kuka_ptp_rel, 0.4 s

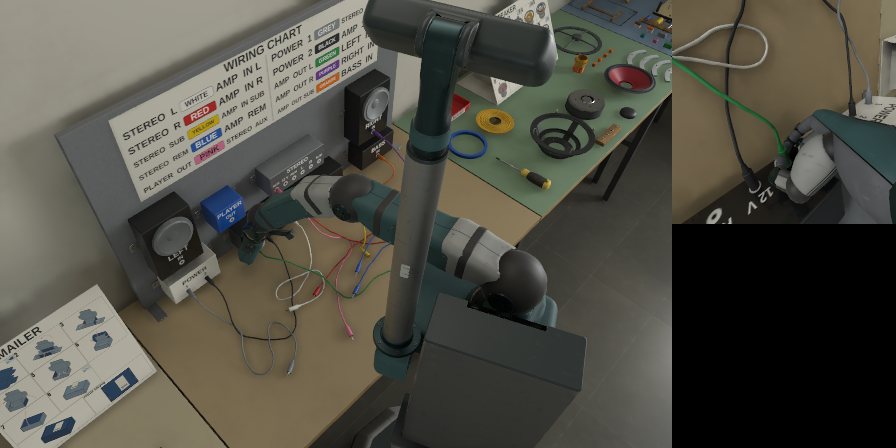R joints -77 81 56 19 -101, 256 664 45, 67 27 -69, -74 28 -61, 0, tips 20 36 105, 19 56 108, 6 45 63. Torso joints 803. Base. Camera -579 93 1326, 60 23 -77, 36 -93 0

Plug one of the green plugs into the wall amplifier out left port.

PTP_REL {A1 -0.11, A2 -1.45, A3 3.53, A4 -2.15, A5 0.10}
SET_thumb({thumb_x -1.0, thumb_y -4.4, thumb_z 3.1})
SET_index({index_x -1.3, index_y 4.8, index_z 4.5})
